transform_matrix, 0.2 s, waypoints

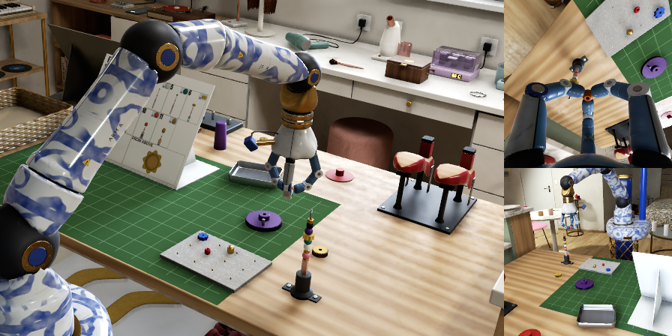R 537 -279 223, 1 0 -100, 99 10 1, 12, tips 0 -14 132, 12 6 131, -12 7 132. Camera -620 -546 815, 87 26 -42, 32 -95 7
matrix: -0.101 0.995 0.014 0.537 0.995 0.101 -0.003 -0.279 -0.005 0.013 -1.000 0.223; gripper: 0.012; thumb: 0.000 -0.014 0.132; index: 0.012 0.006 0.131; middle: -0.012 0.007 0.132

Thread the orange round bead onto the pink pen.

matrix: -0.005 1.000 0.005 0.530 1.000 0.005 -0.008 -0.318 -0.008 0.005 -1.000 0.221; gripper: 0.000; thumb: 0.000 -0.010 0.130; index: 0.007 0.003 0.128; middle: -0.006 0.004 0.128
